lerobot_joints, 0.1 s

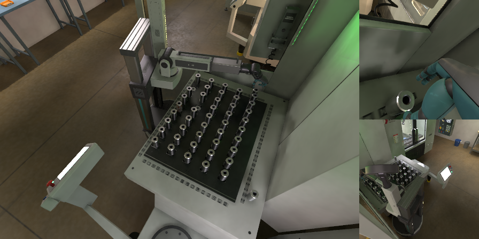R joints 4 94 183 19 -62 -30, 803 10 129, -1 2 -100, 93 37 -1, 66, tips 15 7 122, 23 88 123, 6 88 123, -8 31 78, -19 32 71. Torso joints 623. Base. Camera 408 -1179 1216, -12 55 -83, 98 22 0
{"j1.pos": 4.4, "j2.pos": 94.0, "j3.pos": 182.6, "j4.pos": 18.6, "j5.pos": -62.0, "j6.pos": -30.0, "grip.pos": 71, "thumb_x.pos": 15.0, "thumb_y.pos": 7.0, "thumb_z.pos": 122.1, "index_x.pos": 23.4, "index_y.pos": 87.5, "index_z.pos": 122.9, "middle_x.pos": 5.9, "middle_y.pos": 87.9, "middle_z.pos": 123.0, "ring_x.pos": -8.2, "ring_y.pos": 30.8, "ring_z.pos": 77.7, "little_x.pos": -18.5, "little_y.pos": 32.0, "little_z.pos": 70.6, "t1.pos": 622.7, "forward.pos": 0.0, "left.pos": 0.0, "turn_left.pos": 0.0}

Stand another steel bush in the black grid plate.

{"j1.pos": 3.9, "j2.pos": 93.7, "j3.pos": 180.3, "j4.pos": 16.8, "j5.pos": -60.6, "j6.pos": -28.7, "grip.pos": 71, "thumb_x.pos": 14.8, "thumb_y.pos": 6.8, "thumb_z.pos": 122.1, "index_x.pos": 23.4, "index_y.pos": 87.7, "index_z.pos": 122.9, "middle_x.pos": 5.9, "middle_y.pos": 88.2, "middle_z.pos": 123.0, "ring_x.pos": -8.2, "ring_y.pos": 30.8, "ring_z.pos": 77.7, "little_x.pos": -18.0, "little_y.pos": 32.2, "little_z.pos": 70.9, "t1.pos": 622.7, "forward.pos": 0.1, "left.pos": 0.0, "turn_left.pos": 0.0}
